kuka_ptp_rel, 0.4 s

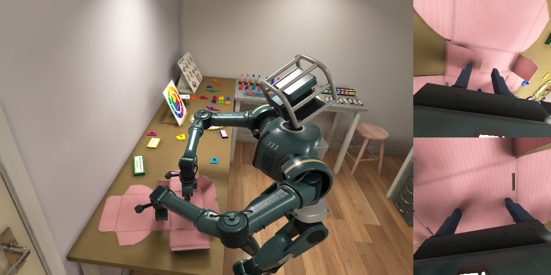R joints 85 19 -101 93 -96 78 -105, 441 -31 15, 1 0 -100, 0 -100 0, 99. L joints 81 29 -92 74 -75 62 -139, 549 65 47, 1 -47 -88, 3 -88 47, 44. Torso joints 304. Base. Camera 494 874 916, -12 -84 -52, -99 11 5

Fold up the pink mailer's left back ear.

R: PTP_REL {A1 -0.03, A2 0.00, A3 0.01, A4 -0.12, A5 0.05, A6 -0.01, A7 -0.12}
R: GRIP(99.2)
L: PTP_REL {A1 -2.17, A2 -0.30, A3 0.65, A4 -1.29, A5 0.66, A6 -1.85, A7 -2.05}
L: GRIP(44.0)
SET_base({forward 0.0, left 0.2, turn_left 0.06})
